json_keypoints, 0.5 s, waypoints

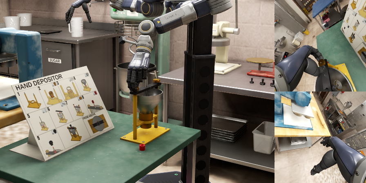R 483 -239 1198, 0 0 -100, 100 0 0, 96, tips 15 -12 123, 21 106 124, 4 106 125, -13 107 122, -28 104 102. L 363 495 1008, -1 0 -100, -57 -82 1, 22, tips 16 -28 124, 24 -65 125, 6 -64 124, -9 -40 59, -21 -40 53. Base. Camera 764 2041 1419, -25 -93 -26, -97 26 0
{"right": {"points": [482.3, -238.9, 1317.6, 424.6, -238.8, 1197.5, 540.6, -239.0, 1197.8], "thumb": [15.0, -12.0, 123.1], "index": [21.1, 105.7, 124.2], "middle": [4.0, 106.3, 125.3], "ring": [-12.5, 106.7, 121.6], "little": [-28.1, 104.4, 102.2]}, "left": {"points": [364.0, 495.2, 1127.5, 351.0, 477.8, 1007.7, 374.7, 512.1, 1007.4], "thumb": [16.3, -28.1, 123.8], "index": [23.5, -65.0, 124.7], "middle": [6.2, -64.5, 124.2], "ring": [-9.5, -40.0, 59.0], "little": [-21.1, -39.5, 53.2]}, "base": [0.0, 0.0, 0.000]}

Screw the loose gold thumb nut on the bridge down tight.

{"right": {"points": [482.6, -238.5, 1317.1, 425.3, -238.7, 1196.7, 541.3, -238.7, 1197.5], "thumb": [14.9, -12.0, 123.1]}, "left": {"points": [363.5, 496.9, 1127.7, 352.6, 489.9, 1007.7, 374.9, 504.0, 1007.7], "thumb": [16.2, -48.9, 116.8], "index": [22.4, -55.8, 122.0], "middle": [6.2, -55.9, 121.2], "ring": [-9.6, -40.5, 57.9], "little": [-21.0, -40.4, 51.5]}, "base": [-0.4, -0.3, 0.000]}
